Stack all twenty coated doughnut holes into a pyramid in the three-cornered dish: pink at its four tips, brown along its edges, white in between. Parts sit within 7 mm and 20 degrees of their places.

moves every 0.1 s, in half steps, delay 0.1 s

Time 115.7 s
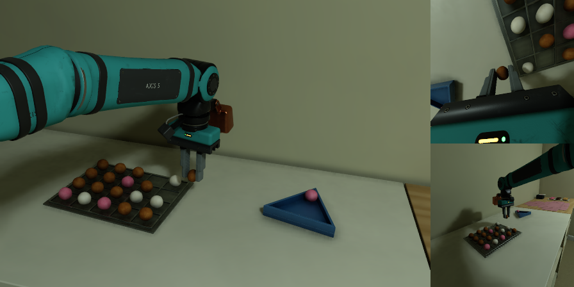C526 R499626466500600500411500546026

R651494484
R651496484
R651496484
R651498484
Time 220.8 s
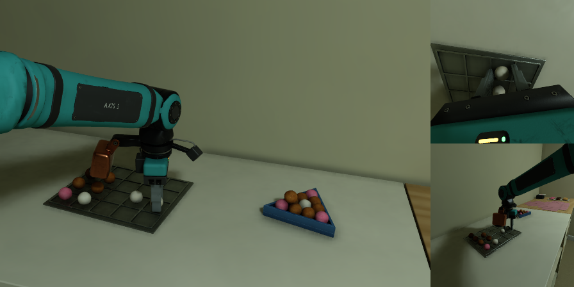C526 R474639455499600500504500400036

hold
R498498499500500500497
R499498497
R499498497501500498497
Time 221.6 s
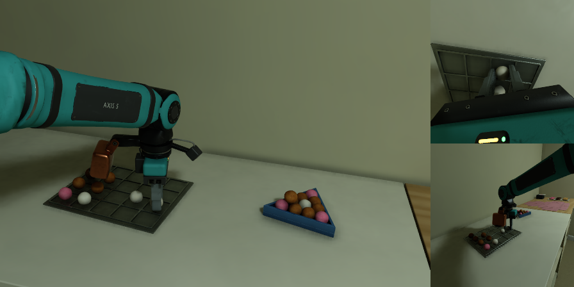C526 R474639456500600500504500400028

hold
R498498499
hold
hold
hold
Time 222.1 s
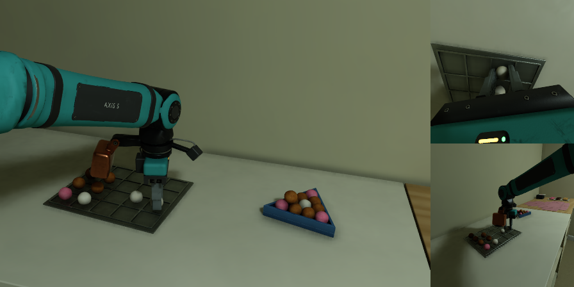C526 R474639456500600500504500400027

R501476498
R507454497
R524432497
R546422497
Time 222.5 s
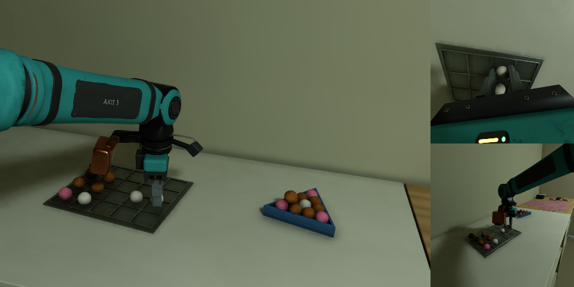C526 R475634456500600500504500400027

R578426500
R604434500
R624448500
R633460501
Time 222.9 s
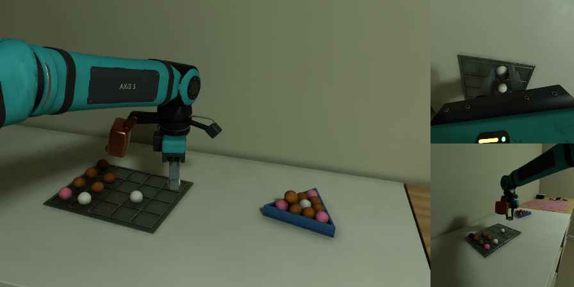C526 R488624456500600500504500400027

R638472500
R640480501
R641488499
R640492501
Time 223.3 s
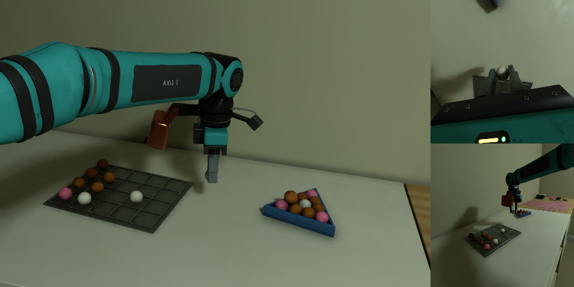C526 R510620457499600500504500400027

R640496501
R640496501
R640498501
R638498500
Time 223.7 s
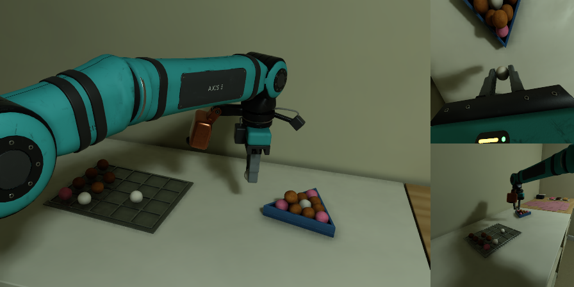C526 R532620457499600500504500400027

R631500500
R615502501
R592506500
R565508501
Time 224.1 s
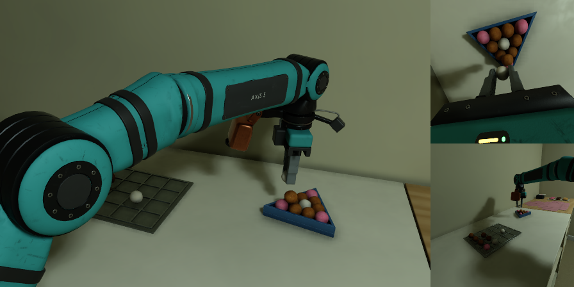C526 R551621458499600500504500400027

R539506500
R517502500
hold
hold
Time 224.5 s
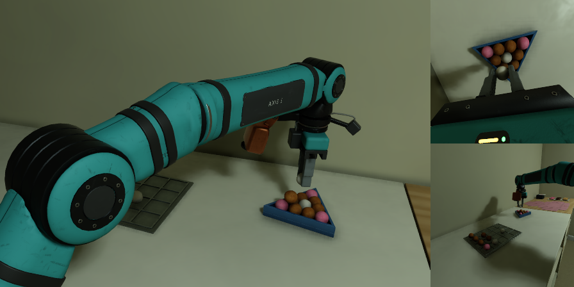C526 R556622458500600500504500400027

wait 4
R494496501
hold
hold
hold
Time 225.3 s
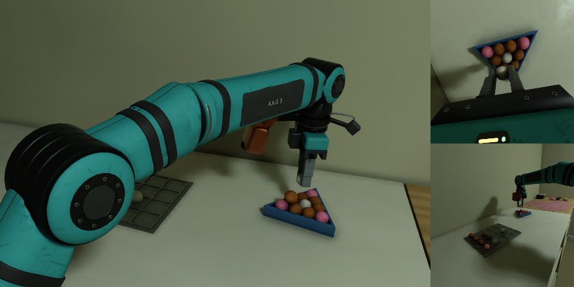C526 R556622458500600500504500400027

R498498499
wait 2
R498514499
R498532499
R498544499
R497544501
